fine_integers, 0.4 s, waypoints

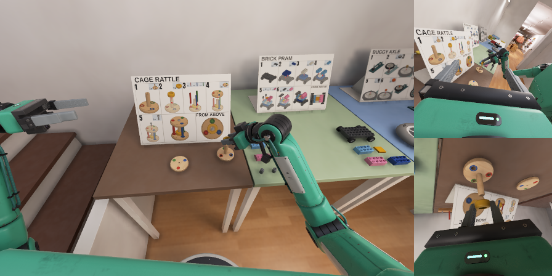R 569 -49 902, 46 56 -69, -78 63 0, 34. L 453 367 1108, 45 -89 -9, -85 -46 26, 110. Base. Camera 135 6 1341, 70 4 -71, 6 -100 0
56863,-4918,90164,-10294,21415,4334,3397,45256,36694,110823,16873,-7473,13102,11000,0,0,0

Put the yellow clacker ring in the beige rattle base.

56772,-4911,87893,-10253,21476,4470,3,45281,36723,110807,16875,-7486,13109,11000,3,1,0
